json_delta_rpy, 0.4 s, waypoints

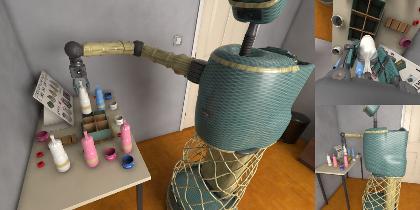R 686 -536 273, 1 0 -100, 100 -9 1, 49. Base. Camera 743 433 737, -44 -72 -54, -87 49 5

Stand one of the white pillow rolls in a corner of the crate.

{"arm": {"position": {"x": -1.2, "y": -0.2, "z": -51.5}, "rotation": {"roll": -0.1, "pitch": 0.1, "yaw": 0.0}, "grip": 0.35}}
